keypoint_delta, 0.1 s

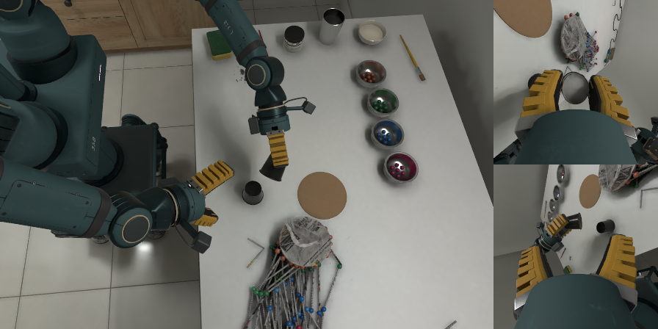R -49 627 193, 68 61 39, -31 73 -60, 77. L 83 732 310, 20 56 -80, -8 -81 -58, 38. Camera 896, 0 93 37, 100 -1 0

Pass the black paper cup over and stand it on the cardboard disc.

R517511520508492491496497521 L500500518513490500497488487
